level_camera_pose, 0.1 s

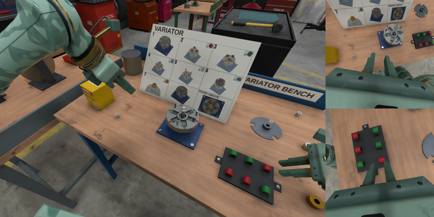R 381 448 177, -44 86 25, 49 0 87, 24. L -102 251 335, 40 86 31, 60 1 -80, 27. Base. Camera 520, 0 72 70, 100 0 0
R595612294456586525549500587024 L474563334540586531560501420027 B500500500

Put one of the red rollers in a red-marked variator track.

R595613295456586525549500587024
